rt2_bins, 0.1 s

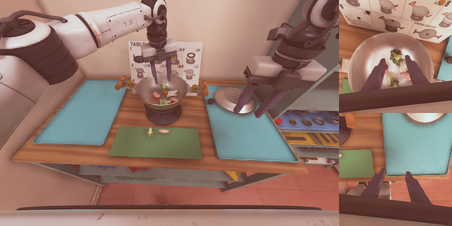R 389 -257 212, 0 0 -100, -21 -98 0, 55. L 625 33 176, 13 -5 -99, 29 -95 8, 53. Base. Head 0 50. Camera 147 0 493, 64 0 -77, 0 -100 0

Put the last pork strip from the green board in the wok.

0 128 130 127 128 128 128 145 128 128 130 128 128 128 150 128 128 128 128 128
